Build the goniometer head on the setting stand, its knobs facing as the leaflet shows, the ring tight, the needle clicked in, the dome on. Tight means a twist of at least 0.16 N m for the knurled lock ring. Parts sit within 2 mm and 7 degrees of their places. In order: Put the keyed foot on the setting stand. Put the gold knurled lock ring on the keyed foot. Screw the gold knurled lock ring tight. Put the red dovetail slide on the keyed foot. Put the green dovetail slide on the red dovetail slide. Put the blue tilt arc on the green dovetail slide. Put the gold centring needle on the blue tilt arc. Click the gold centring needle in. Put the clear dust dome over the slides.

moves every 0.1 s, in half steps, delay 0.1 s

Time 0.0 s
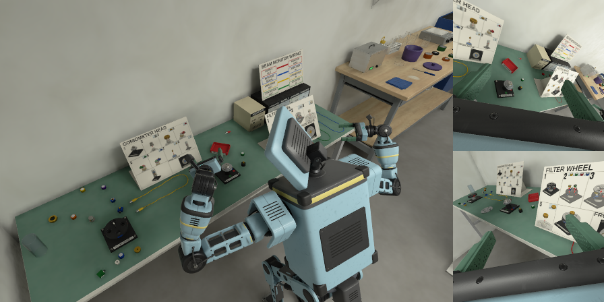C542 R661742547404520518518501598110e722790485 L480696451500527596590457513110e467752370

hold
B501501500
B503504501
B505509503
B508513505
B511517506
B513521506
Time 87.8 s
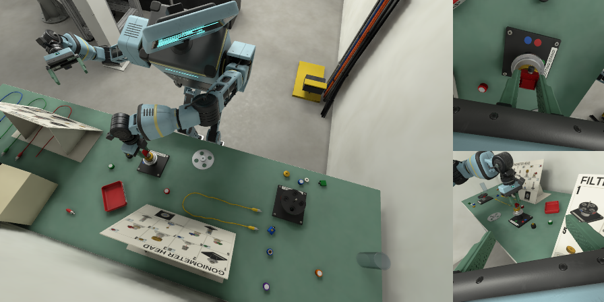C564 R336680424556520420418501442110e335727510 L414720350506600497529501596026e485664370

L509500496
L509500496
L508500499
hold
L502500499
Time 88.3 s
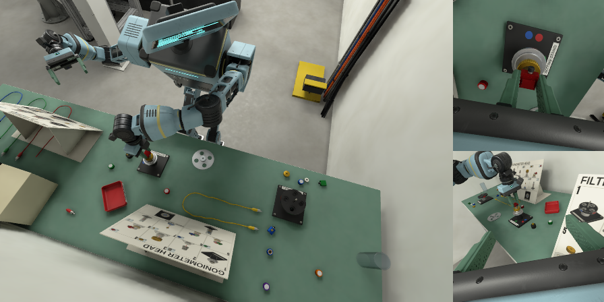C564 R335680424556520420418501442110e335727510 L417720350506600497529501596026e488663369

hold
hold
L502500499500500500523
hold
hold
hold
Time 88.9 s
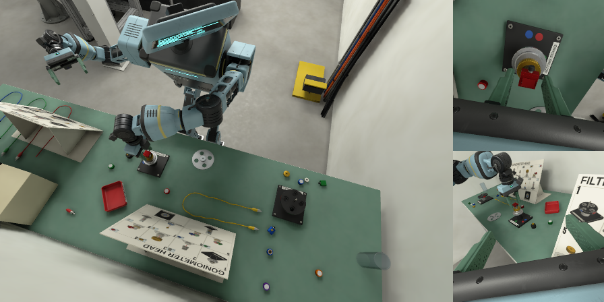C564 R336680424556520420418501442110e335727510 L417720349506600497529501596049e488663369

hold
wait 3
L498488501
L498470501
L498454501
L498448501
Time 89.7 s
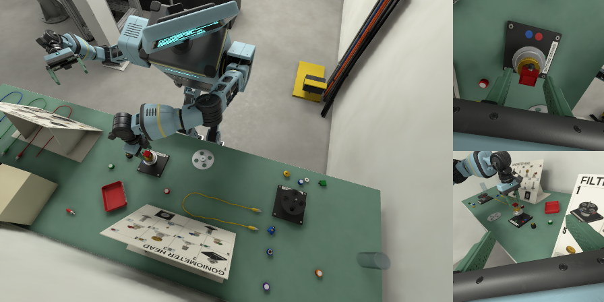C564 R336680424556520420418501442110e335727510 L417715350506600497529501596049e488661370

L496458501
L498480501
hold
hold
hold
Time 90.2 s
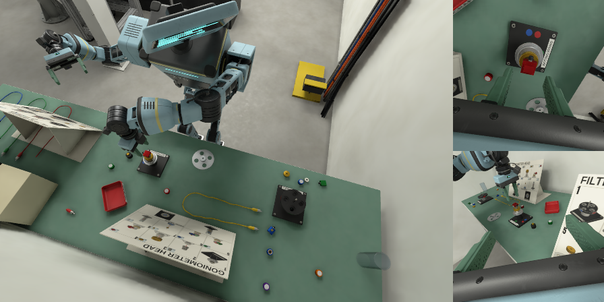C564 R336680424556520420418501442110e335727510 L416708350506600497529501596049e487658371

L509482494503492507500
L516460487504484516500
L522444480505478522500
L524440479505476524500
L523436478504476526500
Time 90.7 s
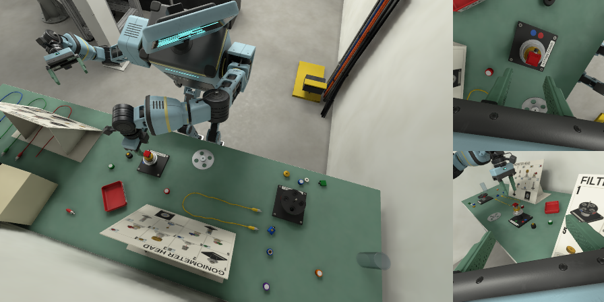C564 R336680424557520420418501442110e335727510 L421697346491600500514501599049e498654368

L523436478504476526500
L525432477503476529500e564480493
L526432474500476528500e566478499
L526434474500476526500
L524434475498476527500
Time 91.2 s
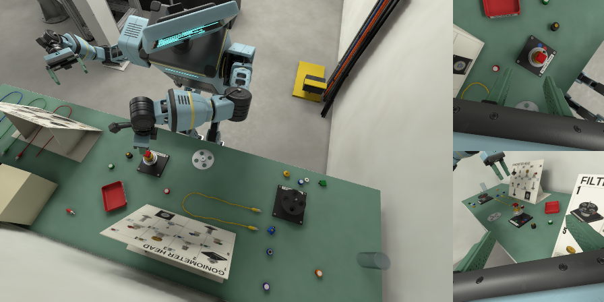C564 R336679424557520420418501442110e335727510 L427681340468595497493501600049e512650367

L524434473496476527500
L526432472496476527500
L527432472496476527500
L527432472493476526500
L527432472491476525500
